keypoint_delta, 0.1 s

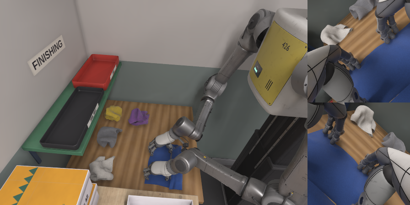R 78 868 553, 2 100 0, -100 2 -8, 85, tips 10 1 134, 25 103 135, 6 102 135, -11 102 132. L 59 868 420, 2 100 -1, 97 -2 -23, 78, tips 11 -7 135, 25 -98 136, 7 -105 135, -12 -99 131. Base. Camera 885, 3 66 75, 100 -4 0

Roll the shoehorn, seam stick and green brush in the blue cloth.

R499502500507499501498501500t500499500i500499500m500500501r500500500 L500502500512499497492501502t499508498i500493499m500502500r500495500
